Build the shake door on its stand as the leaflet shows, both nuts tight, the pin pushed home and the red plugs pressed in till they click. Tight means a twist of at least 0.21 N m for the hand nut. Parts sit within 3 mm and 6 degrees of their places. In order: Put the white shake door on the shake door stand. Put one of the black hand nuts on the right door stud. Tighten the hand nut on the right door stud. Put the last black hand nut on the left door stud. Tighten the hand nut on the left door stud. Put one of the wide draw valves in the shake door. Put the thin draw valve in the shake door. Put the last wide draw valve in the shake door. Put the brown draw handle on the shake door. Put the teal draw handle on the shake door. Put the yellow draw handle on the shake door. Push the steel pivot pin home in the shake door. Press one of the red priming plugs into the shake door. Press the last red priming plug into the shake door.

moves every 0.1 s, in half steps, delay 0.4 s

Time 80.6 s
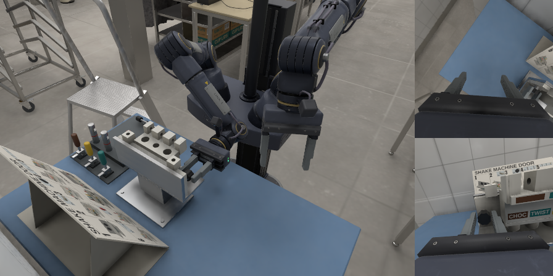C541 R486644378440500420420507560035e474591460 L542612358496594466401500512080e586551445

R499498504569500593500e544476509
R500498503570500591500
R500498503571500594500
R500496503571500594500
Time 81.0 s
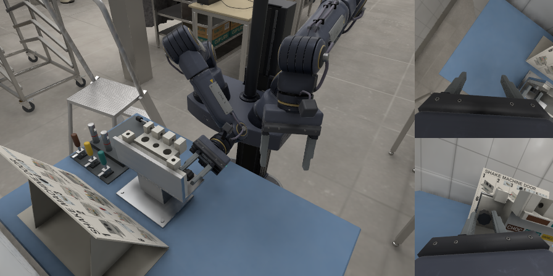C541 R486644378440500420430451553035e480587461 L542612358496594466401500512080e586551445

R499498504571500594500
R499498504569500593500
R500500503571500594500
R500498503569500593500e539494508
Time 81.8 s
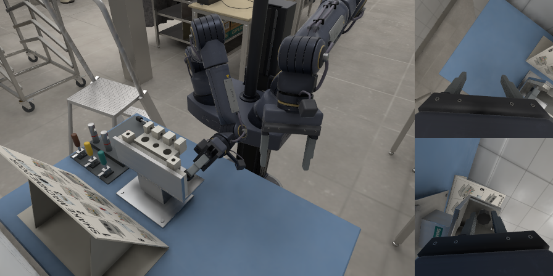C541 R486644378440500420545417466035e501579465 L542612358496594466401500512080e586551445

R500498503568500592500
R500498503569500593500
R498500503571500594500
R499498502569500593500
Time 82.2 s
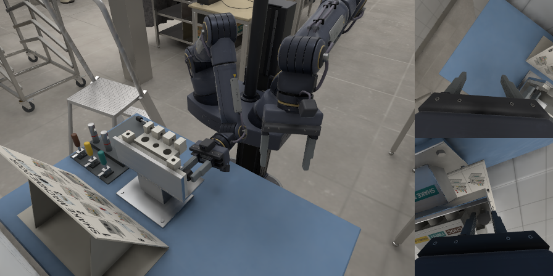C541 R486644378440500420580498440035e512578468 L542612358496594466401500512080e586551445

R500498503569500593500e534506512
R502498504569500593500
R499498504570500591500
R499498504569500593485
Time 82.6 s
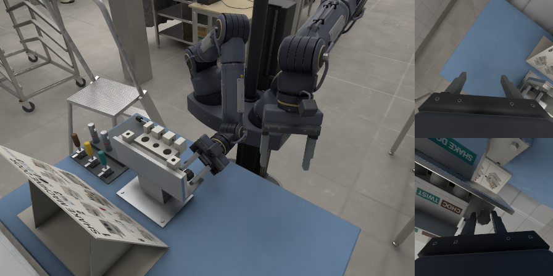C541 R486644378440500420555572459035e521580470 L542612358496594466401500512080e586551445

R500498503571500594500
R500500503569500593500
R499498502562500582500
R498498503547500563500
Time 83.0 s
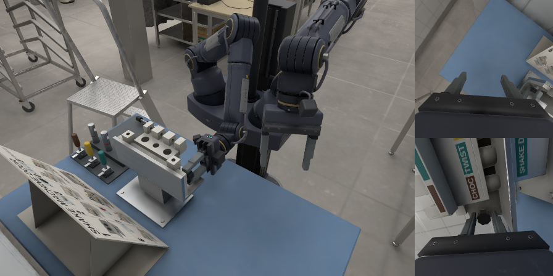C541 R486644378440500420495600504035e529581473 L542612358496594466401500512080e586551445

R498498503507500511500
R499498502464500451500
R499498502439500419500
R499498502431500407500
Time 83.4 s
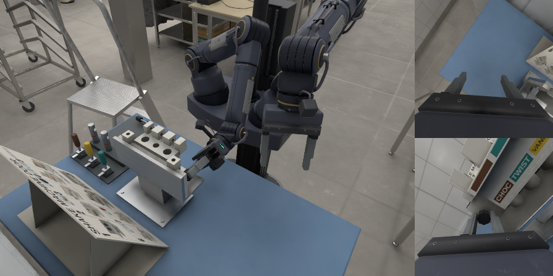C541 R486644378440500420446574541029e534584474 L542612358496594466401500512080e586551445

R499498502429500406500e454484484
R499498502428500404500
R499498502428502404500
R499498502428502404500
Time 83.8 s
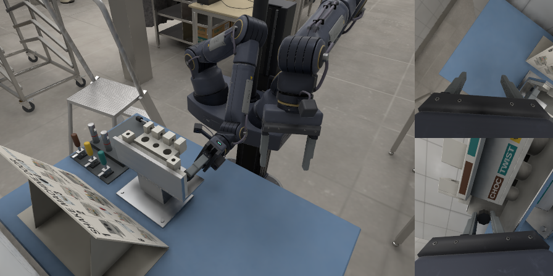C541 R486644378440500420474594520029e533583474 L542612358496594466401500512080e586551445

R499498502428502404500
R499498502428502404500
R499498502429502406500
R499498502427502402500
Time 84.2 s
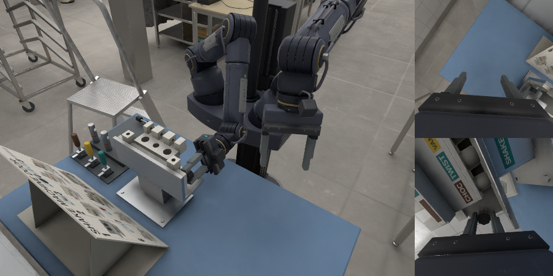C541 R486644378440500420539587471029e524580471 L542612358496594466401500512080e586551445

R499498502429502403500e450500486
R499498502431502407500
R499498502429502403500
R500498503430502404500
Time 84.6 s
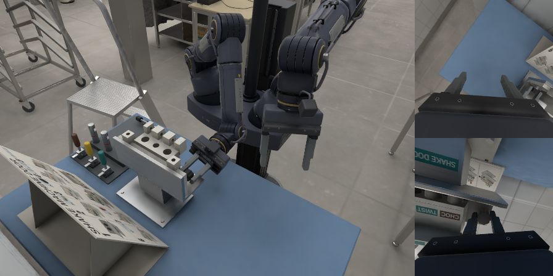C541 R486644378441500420578522442029e516579469 L542612358496594466401500512080e586551445

R500498503430502404500
R500498503430502404500
R500498503430502404500e447512486
R502498501432500405500
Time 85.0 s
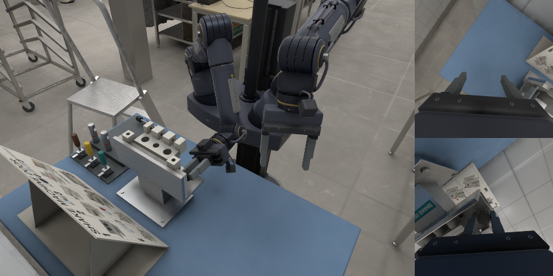C541 R486644378440499420566442452029e506579466 L542612358496594466401500512080e586551445

R502498501432500405500
R502498501430500404500
R502498501430500404500
R502498501430500404500
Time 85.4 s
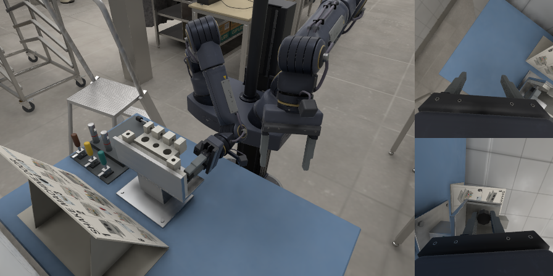C541 R486644378440499420502400499029e494581463 L542612358496594466401500512080e586551445

R502498501431500407500e446526491
R502498501432500408510
R502498501439500416506
R502498501448500431500
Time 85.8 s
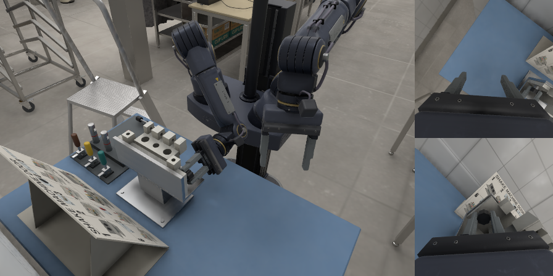C541 R486644378440500420442432544029e485585461 L542612358496594466401500512080e586551445

R502496501469500458500
R499498502490500484500
hold
hold
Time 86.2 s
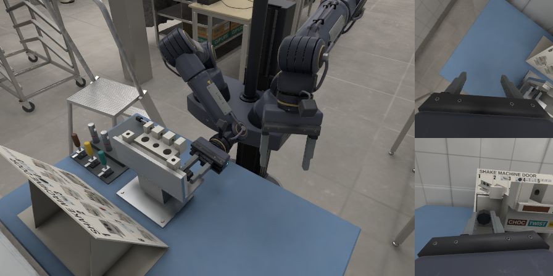C541 R486644378440500420421491560029e478589460 L542612358496594466401500512080e586551445

R499500504500500500500
hold
hold
hold
R500498503525500533500
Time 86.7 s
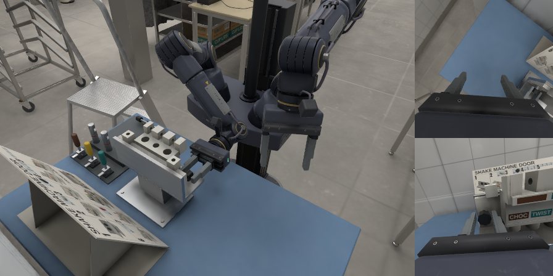C541 R486644378440500420420507560035e475591460 L542612358496594466401500512080e586551445

R500498503549500567500
R500496503564500587500
R499498502567500589500e542476508
R498498503569500593500
R499500504571500594500
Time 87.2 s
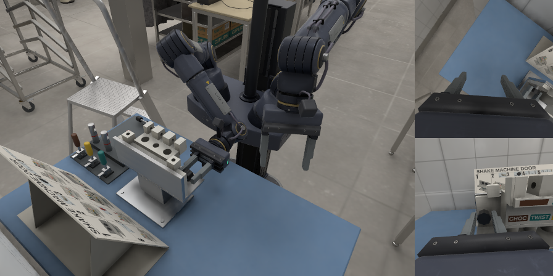C541 R486644378440500420421488560035e476590460 L542612358496594466401500512080e586551445

R500498503572500596500
R500498503571500594500
R500498503571500594500
R499498504571500594500e541490509
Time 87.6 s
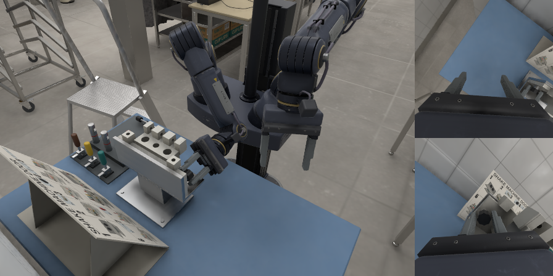C541 R486644378440500420459415531035e488583462 L542612358496594466401500512080e586551445

R499498504571500594500
R499498504569500593500
R500498503571500594500
R500498503569500593500
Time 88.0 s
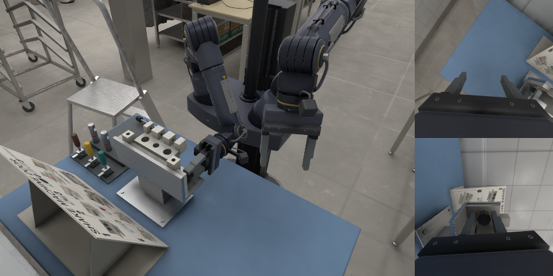C541 R486644378440500420524404483035e498580464 L542612358496594466401500512080e586551445

R500498503569500593500
R500498503571500594500
R500498503569500593500
R500498503569500593500
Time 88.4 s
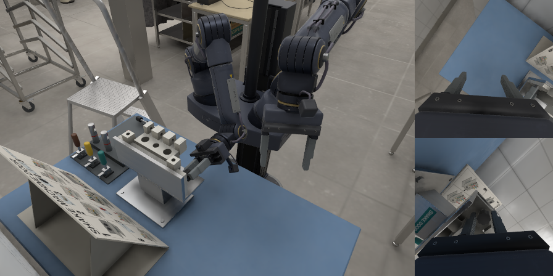C541 R486644378440500420572456446035e507579467 L542612358496594466401500512080e586551445

R500498503569500593500e535504507
R499498502571500594500
R498498503571500594500
R500500503571500594500
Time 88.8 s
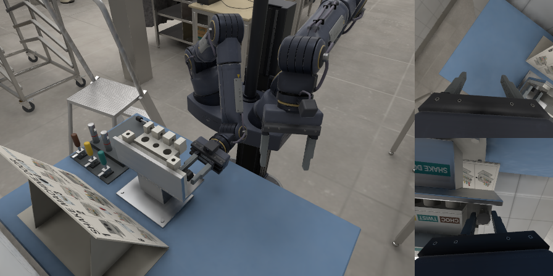C541 R486644378440500420574538444035e517579469 L542612358496594466401500512080e586551445

R500498503570500591500
R499498504570500591485
R499498504571500594500
R500498503568498592500
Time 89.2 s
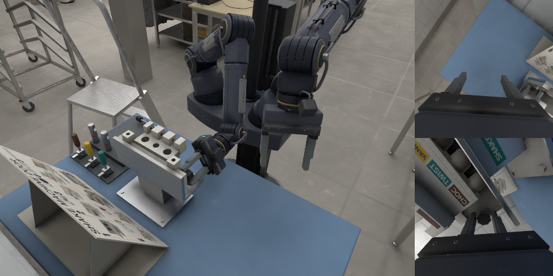C541 R486644378440500420534590474035e523580471 L542612358496594466401500512080e586551445

R500498503561500581500
R499498504547500563500
R499498504507500511500
R500498503464500451500
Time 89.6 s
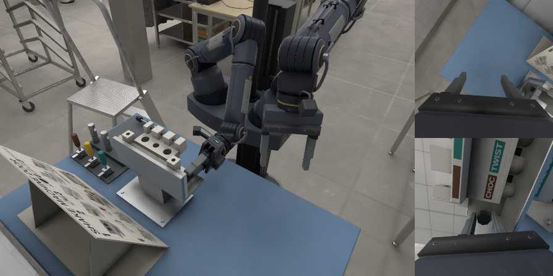C541 R486644378440500420470593523034e531582473 L542612358496594466401500512080e586551445

R500498503438500418500
R500498503432500408500
R500498503431500407500
R500498503429502406500
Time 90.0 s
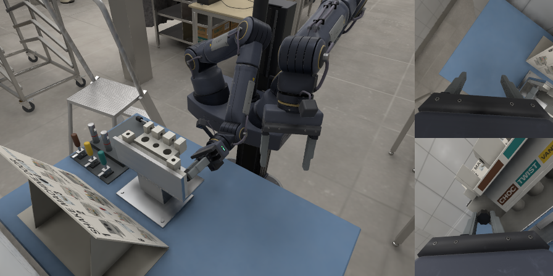C541 R486644378440500420448576539029e536585475 L542612358496594466401500512080e586551445

R500498503431502407500e453488486
R500498503428502404500
R500498503429502403500
R500498503430502404500
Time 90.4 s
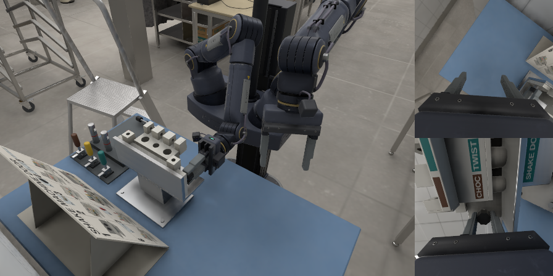C541 R486644378440500420508600495029e529582473 L542612358496594466401500512080e586551445

R500498503431502407500
R500498503429502406500
R500498503429502406500
R500500503431502407500
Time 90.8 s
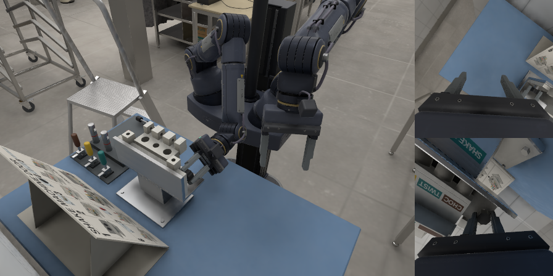C541 R486644378440500420569551449029e518579469 L542612358496594466401500512080e586551445

R500500503430502404500e450504486
R500498503429500403500
R502498501430500404500
R502498501432502405500
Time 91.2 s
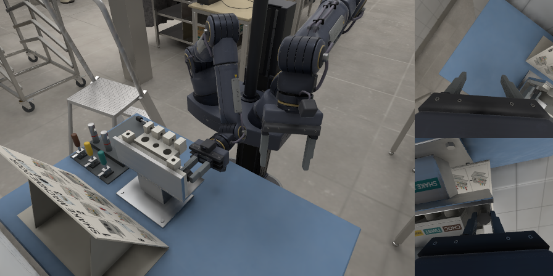C541 R485644378440499420577471443029e510579467 L542612358496594466401500512080e586551445

R502498501430500404500
R502498501430500404500
R502498501431500407500e449516487
R502498501430500404500
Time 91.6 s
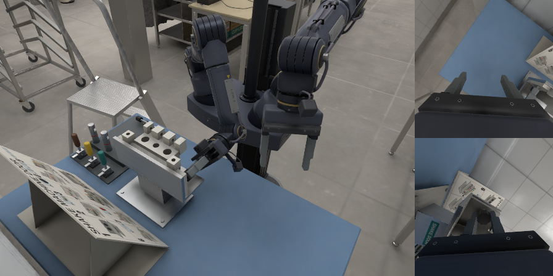C541 R485644378440499420542414470029e502579465 L542612358496594466401500512080e586551445

R502498501430500404500
R502498501431500407500
R502498501431500407500
R502498501431500407500
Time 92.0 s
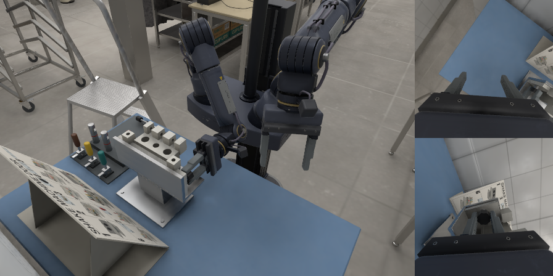C541 R485644378440500420469408524029e490583462 L542612358496594466401500512080e586551445

R502496501436500413500e451530492
R502498501446500427500
R500500503466500456500
hold
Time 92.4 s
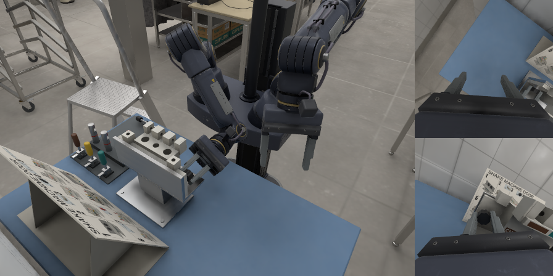C541 R485644378440500420428456554029e483586461 L542612358496594466401500512080e586551445

R502504501
hold
R500498503500500500500
hold
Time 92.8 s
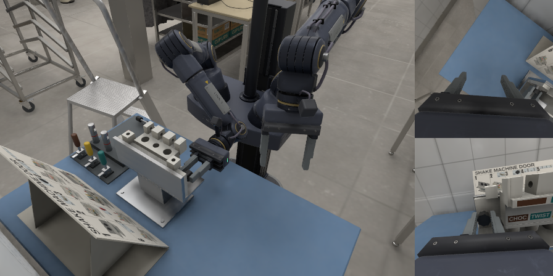C541 R485643378440500420420506560029e475590460 L542612359496594466401500512080e586551445

hold
hold
R500498503500500500510
hold
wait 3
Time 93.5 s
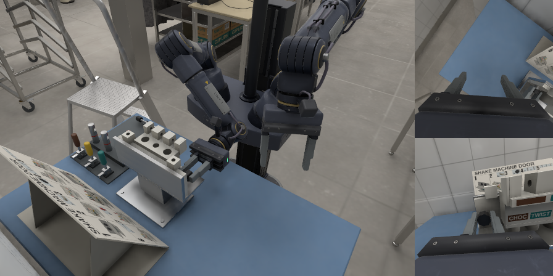C541 R485643378440500420420506560029e475590460 L542612358496594466401500512080e586551445

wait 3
R510502516498498499500
R519502531498496499500
R522500540498482499500
R515496542500466500500
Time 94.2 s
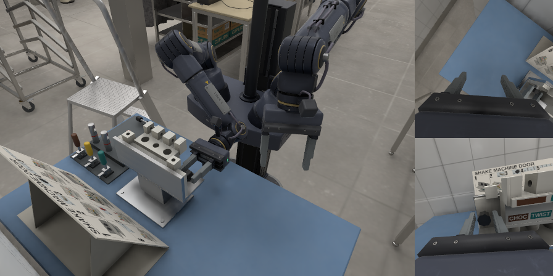C541 R485643378440500420420506560039e475590460 L542612358496594466401500512080e586551445

R502496545504458498500
R493496548507462498500
R477498558518482496500
R464498568531506494500
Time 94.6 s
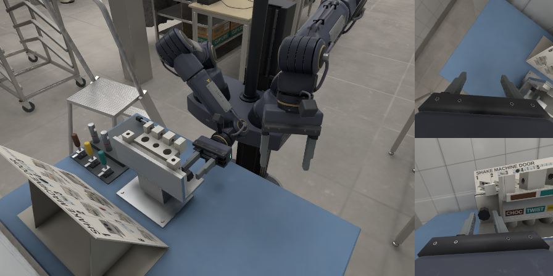C541 R489644382444500417417507556039e474589461 L542612358496594466401500512080e586551445

R452496577539526493500
R445498582545536492500
R442498587547540492500
R442498589549542493500
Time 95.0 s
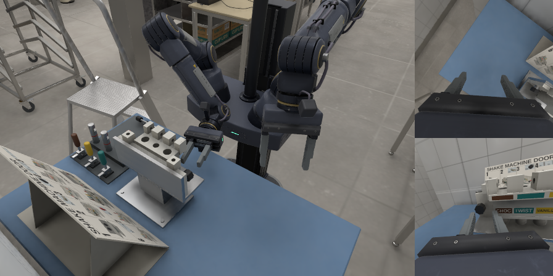C541 R486643394464509407407505536039e463576475 L542612358496594466401500512080e586551445

R445498589547542492500
R442496587546540490497
R434498573541530487500
R426500558536520483500
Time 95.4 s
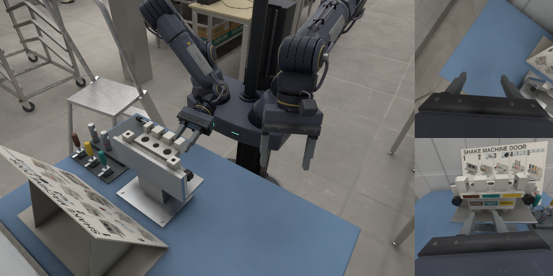C541 R477643409448535422417497555039e461567485 L542612358496594466401500512080e586551445

R411504539529510477500
R402506524522500472500
R395508514516494470500e452504580
R399508509512492469500e455510566
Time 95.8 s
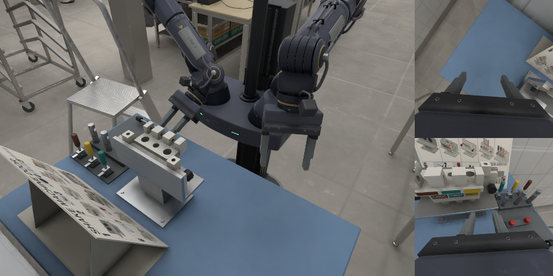C541 R465643425435559452432482571036e460561498 L542612358496594466401500512080e586551445

R394508508512490469500
R397506508512490469500
R400504507512490469500
R410504508511490470500
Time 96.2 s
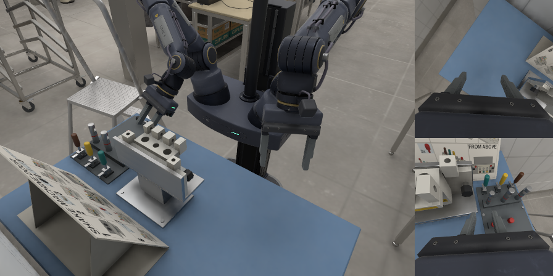C541 R442645431449579466429484569036e449560517 L542612359496594466401500512080e586551445

R431504507509492479500
R456502504506494487500
R482500504
R495500503
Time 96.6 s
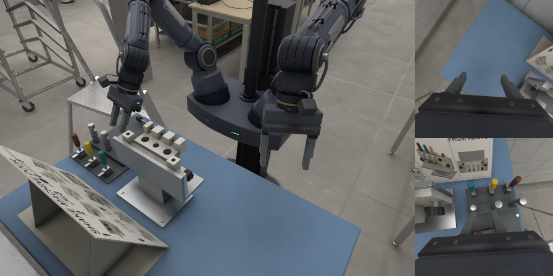C541 R421646432471591470422495563036e440566523 L542612359496594466401500512080e586551445

R502498501
hold
hold
hold
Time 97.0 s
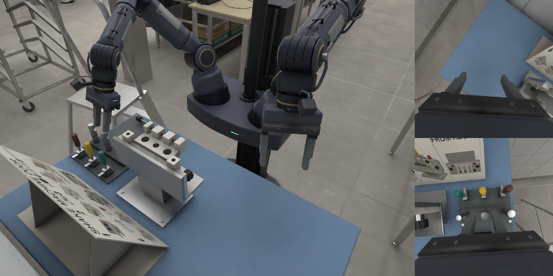C541 R413647433480594473420500560036e436569523 L542612359496594466401500512080e586551445

R504498501
hold
R503498500
hold
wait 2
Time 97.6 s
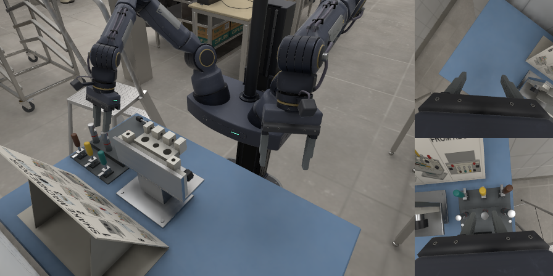C541 R413647433480594473420500560036e436569523 L542612359496594466401500512080e586551445

R500514503
R502530504
R501542506e485516493
R499542504
R499532504
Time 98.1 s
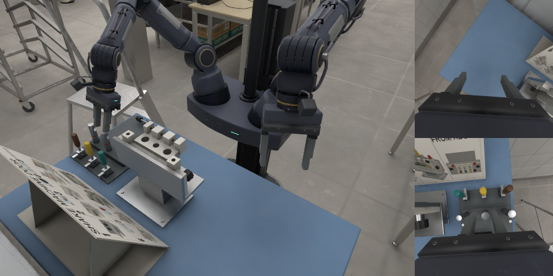C541 R413648432479594473420500560036e436569523 L542612359496594466401500512080e586551445

R500518503
hold
hold
hold
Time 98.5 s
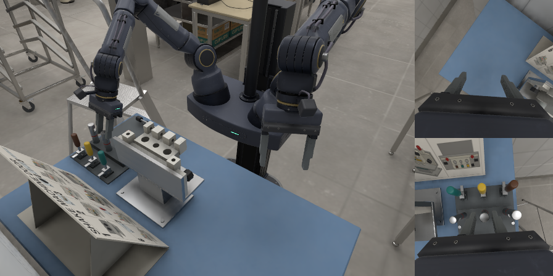C541 R413655433480594473420500560036e434571522 L542612359496594466401500512080e586551445

R500498503500500500464
hold
hold
hold
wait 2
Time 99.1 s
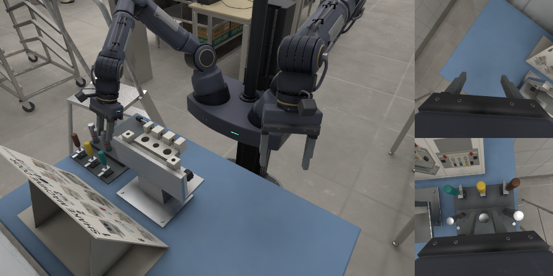C541 R413657433480594473420500560036e434572521 L542612359496594466401500512080e586551445

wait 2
R502488501
R502474501
R502452501
R502432501
R500410500
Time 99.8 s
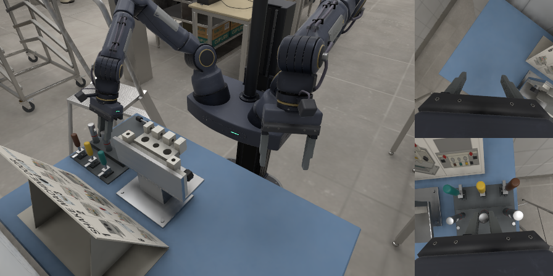C541 R413657433480594473420500560022e434572521 L542612359496594466401500512080e586551445

R503394500
R509392495e518484506
R520396488e515488497
R534412476
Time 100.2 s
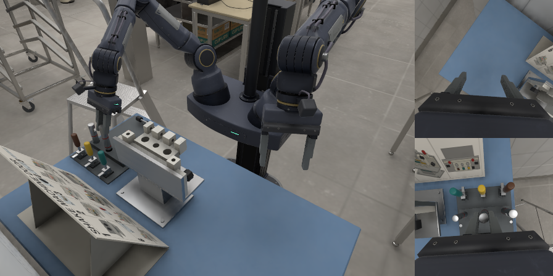C541 R413649433480594473420500560022e436569523 L542612359496594466401500512080e586551445

R553422463
R568438452
R576444446
R582444442
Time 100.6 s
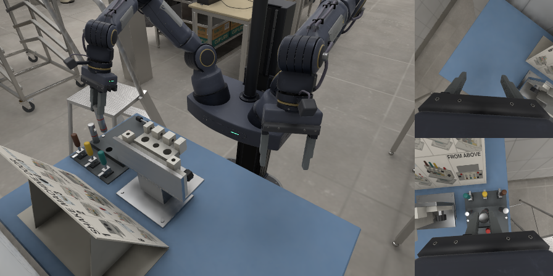C541 R415628432480594473420500560022e440565525 L542612359496594466401500512080e586551445

R583446441
R584454442e523508429
R586460440
R587472439
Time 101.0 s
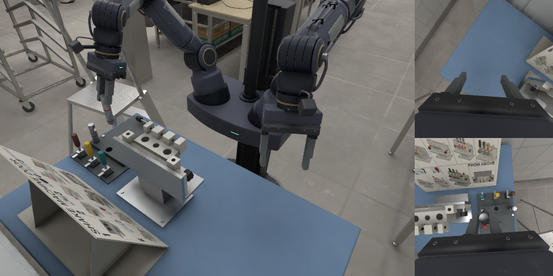C541 R430612421480594473420500560022e445564513 L542612359496594466401500512080e586551445

R589482435
R592492435
R589500435
R580506444
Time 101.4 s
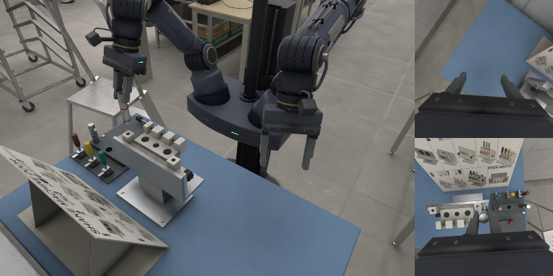C541 R447603408480594473420500560022e452565498 L542612358496594466401500512080e586551445

R566512452e543526442
R542524472
R520534488
R503530500
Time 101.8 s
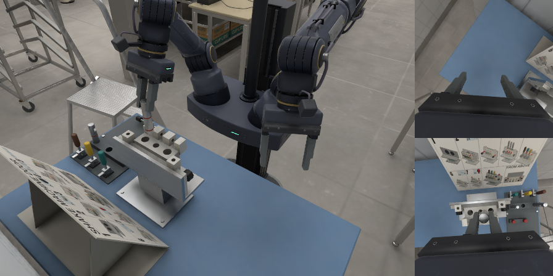C541 R463602396480594473420500560022e460568486 L542612358496594466401500512080e586551445

R500520503
hold
hold
hold
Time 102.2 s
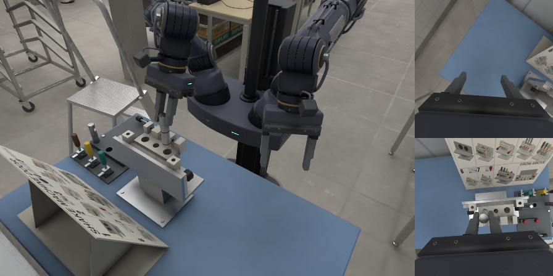C541 R473608388479594473420500560022e465572478 L542612358496594466401500512080e586551445

hold
R499498504
R498498506
hold
hold
